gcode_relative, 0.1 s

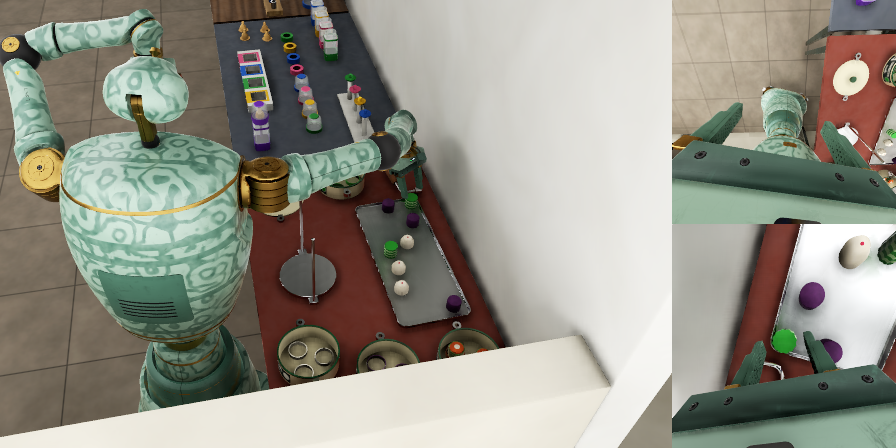R 461 -607 849, -24 -23 -94, -70 71 0, 54. L 403 86 1166, 0 0 -100, 0 -100 0, 110. Base. Camera -970 -428 2134, 70 2 -71, 5 -100 2

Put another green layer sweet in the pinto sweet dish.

T1 G91 G1 X0.1 Y-0.1 Z-10.3 A0.0 B0.0 C0.0 S50.5
